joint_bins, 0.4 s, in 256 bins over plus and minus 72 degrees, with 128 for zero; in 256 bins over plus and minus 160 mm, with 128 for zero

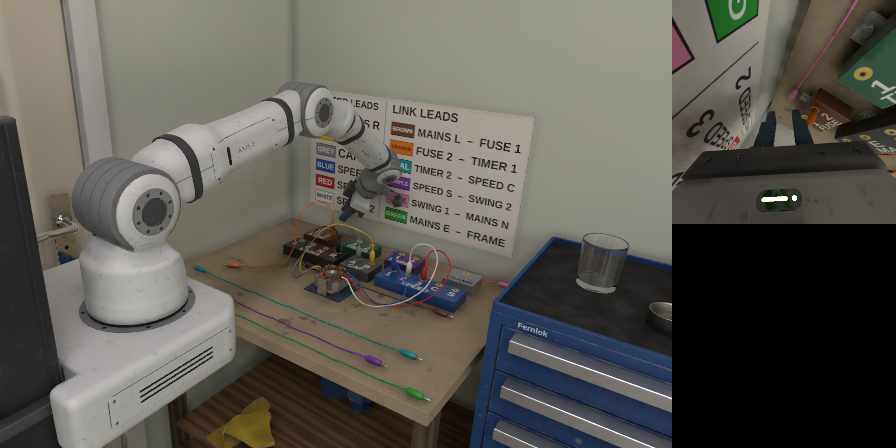R joints 1 72 52 51 55 28, 822 125 81, 20 63 -75, -81 -32 -49, 23. Torso joints 602. Base. Camera -376 -642 602, 78 52 -36, 56 -82 3

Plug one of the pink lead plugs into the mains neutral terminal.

128 132 126 135 128 151 53 128 128 128 128
